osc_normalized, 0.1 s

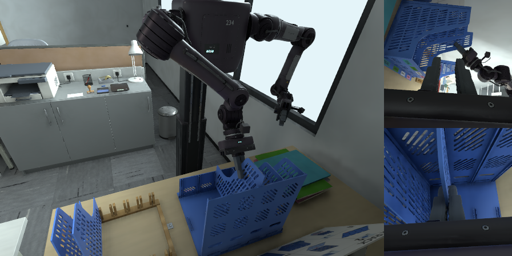R 508 -76 257, 65 -5 -76, -6 -100 1, 2. L 281 311 267, 69 -71 -14, 10 -10 99, 20. Base. Camera 879 -430 728, -78 34 -53, 38 92 4

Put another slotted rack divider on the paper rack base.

[0.000, -0.001, -0.067, 0.000, 0.000, 0.000, 0.99, 0.000, 0.000, 0.000, 0.000, 0.000, 0.000, 0.63, 0.000, 0.000, 0.000]
